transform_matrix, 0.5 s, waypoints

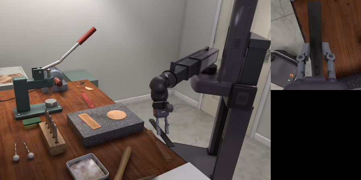R 266 772 83, -23 38 -90, 86 51 -1, 24. Camera 244 1585 589, 17 -91 -38, -98 -21 7
matrix: -0.455 0.860 -0.230 0.266 0.774 0.510 0.376 0.772 0.441 -0.007 -0.898 0.083; gripper: 0.024

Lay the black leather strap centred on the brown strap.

matrix: -0.457 0.860 -0.227 0.266 0.777 0.510 0.370 0.771 0.434 -0.007 -0.901 0.024; gripper: 0.014
